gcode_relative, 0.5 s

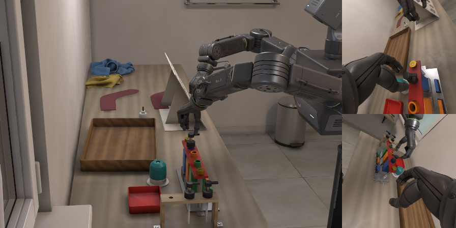R 437 -266 232, 0 1 -100, 57 82 0, 44, tips 12 11 104, 20 68 105, 5 67 105, -8 34 56, -18 33 50. L 511 -65 202, -1 0 -100, -54 84 0, 37, tips 13 -13 105, 20 -63 106, 6 -63 105, -9 -35 50, -18 -34 45. Base. Camera 776 1469 835, -12 -93 -35, -99 12 2

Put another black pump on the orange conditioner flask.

T1 G91 G1 X0.1 Y0.5 Z0.1 A0.0 B0.0 C0.0 S44.5
T2 G91 G1 X18.4 Y111.3 Z1.8 A0.2 B-0.7 C-6.7 S40.1
T2 M100 (thumb) -0.1 -1.6 -0.7
T2 M100 (ring) 0.1 0.2 2.8
T2 M100 (little) 0.8 0.9 4.0
